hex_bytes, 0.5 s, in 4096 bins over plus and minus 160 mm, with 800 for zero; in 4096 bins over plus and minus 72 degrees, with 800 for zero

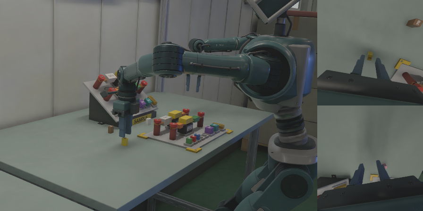R 187 353 1815, 0 100 0, 97 0 -26, 36. L -91 430 1320, 0 100 0, 44 0 90, 32. Base. Camera 480, 2 24 97, 100 -7 0

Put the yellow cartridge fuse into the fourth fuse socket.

800800800800800800ACA7F68028F67F48087FFB5E800800800
